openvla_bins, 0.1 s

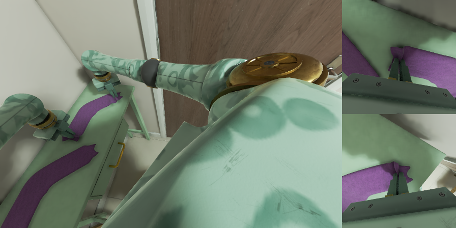R -313 -107 675, 0 54 84, 86 -43 27, 3. L -452 94 547, 0 54 84, 8 -84 53, 5. Base. Camera 1347, 0 -54 -84

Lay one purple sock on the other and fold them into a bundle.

127 123 117 128 127 127 1 127 124 116 128 128 128 14 128 128 128
